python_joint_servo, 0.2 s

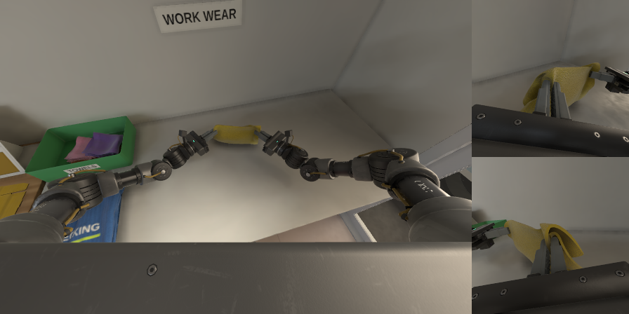R joints 58 34 -114 82 47 2 -113, 631 -103 122, 68 73 3, 73 -68 3, 4. L joints 42 36 -83 85 25 9 -127, 630 102 124, 68 -73 3, -73 -68 -3, 5. Torso joints 764. Base. Head 0 56. Camera 122 0 667, 56 0 -83, 0 -100 0
right.servo_j([1.004, 0.588, -1.983, 1.430, 0.814, 0.042, -1.966])
right.gripper.move(0.004)
left.servo_j([0.740, 0.630, -1.451, 1.490, 0.436, 0.155, -2.210])
left.gripper.move(0.005)
torso.move(0.764)
base.move(0.000, 0.000, 0.000)
head.move(-0.001, 0.977)

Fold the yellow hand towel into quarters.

right.servo_j([1.050, 0.628, -2.011, 1.533, 0.724, -0.042, -1.885])
right.gripper.move(0.000)
left.servo_j([0.762, 0.674, -1.454, 1.581, 0.340, 0.045, -2.108])
left.gripper.move(0.000)
